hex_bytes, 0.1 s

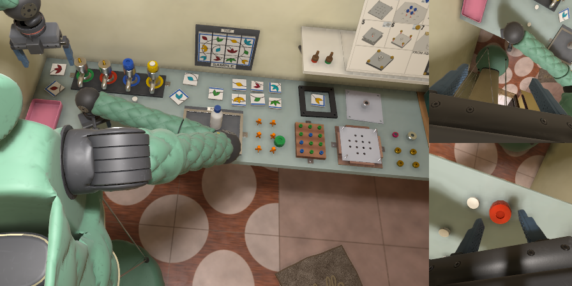R -374 1348 780, 0 100 1, -89 0 -46, 62. L -407 853 707, 0 100 0, 99 0 11, 110. Camera 2200, 5 88 48, 100 -6 0

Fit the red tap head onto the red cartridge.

8057FE8298008008006F4800800800800800800000
